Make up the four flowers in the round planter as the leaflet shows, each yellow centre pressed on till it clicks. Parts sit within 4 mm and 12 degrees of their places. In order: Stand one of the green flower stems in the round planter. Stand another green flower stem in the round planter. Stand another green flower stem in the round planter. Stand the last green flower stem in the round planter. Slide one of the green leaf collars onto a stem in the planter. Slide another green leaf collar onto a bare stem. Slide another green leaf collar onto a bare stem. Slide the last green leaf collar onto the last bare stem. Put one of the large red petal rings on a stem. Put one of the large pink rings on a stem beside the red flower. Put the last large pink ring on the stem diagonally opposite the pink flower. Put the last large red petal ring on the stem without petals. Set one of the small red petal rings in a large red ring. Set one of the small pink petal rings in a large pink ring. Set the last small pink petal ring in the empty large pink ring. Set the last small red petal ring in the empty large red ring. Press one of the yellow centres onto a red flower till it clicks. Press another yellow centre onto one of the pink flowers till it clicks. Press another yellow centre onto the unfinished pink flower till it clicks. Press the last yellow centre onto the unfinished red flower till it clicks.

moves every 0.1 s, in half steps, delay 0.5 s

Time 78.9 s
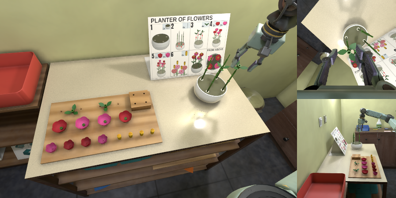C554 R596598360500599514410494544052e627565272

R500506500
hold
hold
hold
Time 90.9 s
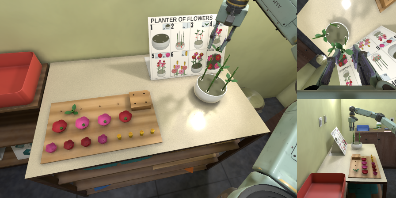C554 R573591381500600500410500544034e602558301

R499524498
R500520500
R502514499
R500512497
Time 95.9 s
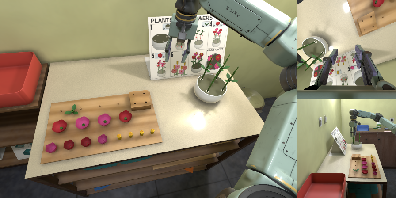C554 R529598366500600500402500520049e594557307

R399538468500482500500
R398538466501482502500
R396538468501482502500
R400536470500484500500
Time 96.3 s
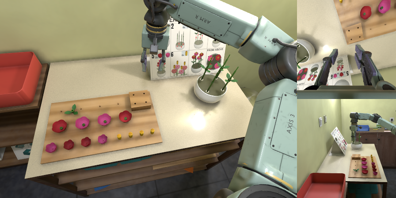C554 R507604359500600500400500509049e583558313

R399536468498484501500
R399536468500484503500
R400536470501484502500
R399536468501482502500
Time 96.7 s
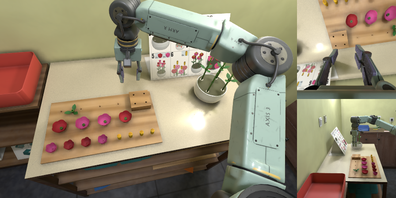C554 R485612352501600500400501495049e569561319

R399538468501482502500
R397540469501482502500
R400542472501484502500
R405542473501484502500
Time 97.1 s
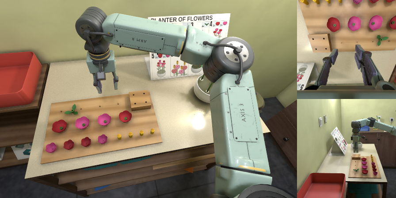C554 R464620345501600500401500483049e551566323

R420544482501484502500
R438542491501482502500
R460536500501484502500
R480528507501488502500
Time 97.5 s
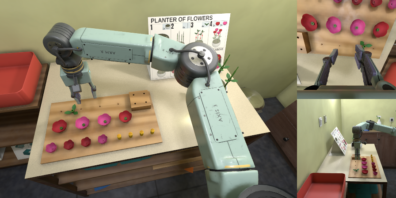C554 R442628338500600500404500471049e531571323

R493518508
hold
R500502500500500500500
hold
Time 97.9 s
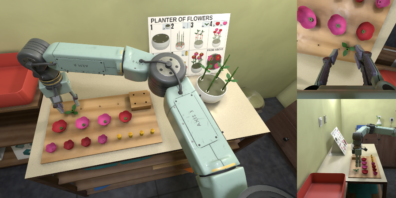C554 R425637334500600500409500459049e514577320

hold
R501506502
R501512502
R500524500
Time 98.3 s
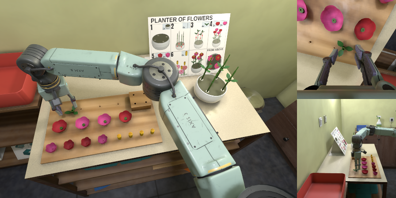C554 R422642335500600500411500454049e511580319

R500530500500502500500
R500526500
R498516501
hold
R500502500
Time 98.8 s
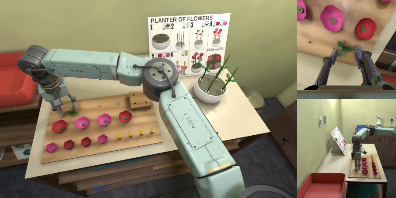C554 R423643335500600500411500454049e511580319

hold
hold
R500500500500500500481
hold
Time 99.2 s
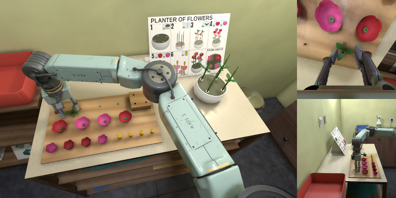C554 R422648335500600500411500455049e511583319

hold
hold
hold
hold
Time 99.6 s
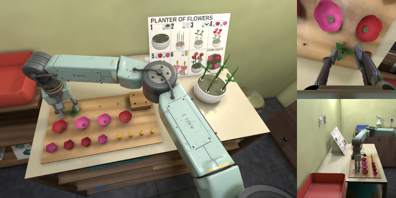C554 R422648335500600500411500455049e511583319

R500498500
R500488500500500500497
R506476501
R526462505500502500500
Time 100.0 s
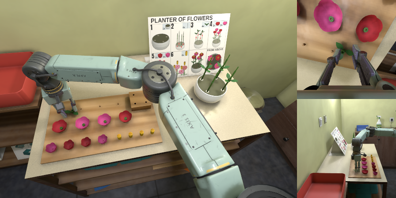C554 R422648335500600500411500455033e511583319

R553454511500504500500
R578452514500506500500
R596452516500508500500
R606456518500508500500e604462515
R606460518497508500500
